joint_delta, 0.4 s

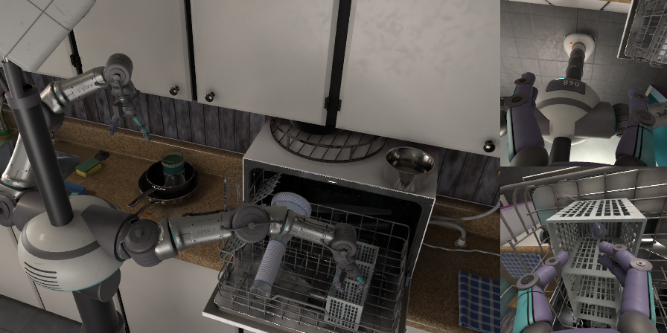R joints 110 55 -53 35 38 -60 -165, 212 -637 1199, 6 -21 -98, 5 98 -21, 28, tips 0 -20 96, 8 19 96, -8 20 97. L joints 155 -7 74 53 156 112 -26, 222 -41 1526, 0 0 -100, 0 -100 0, 83, tips 0 50 96, 8 -49 97, -8 -49 97. Torso joints 603. Camera -605 -664 2149, 76 28 -59, 34 -94 0

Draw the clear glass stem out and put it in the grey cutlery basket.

R622446433598496473545501t500500500i500500500m500500500 L500500500499500501500500
